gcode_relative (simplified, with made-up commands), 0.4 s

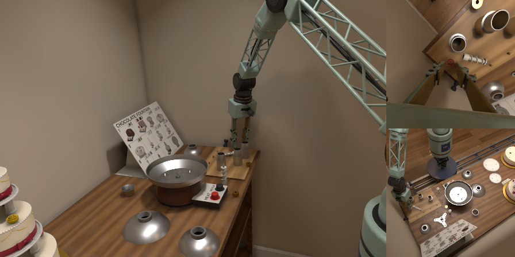R 622 -706 66, 12 -13 -98, 77 64 1, 42. Camera 286 708 665, 37 -87 -33, -93 -36 -7

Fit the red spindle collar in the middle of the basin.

G91 G1 X2.8 Y-3.0 Z-23.0 A-0.5 B0.5 C0.5 S41.9
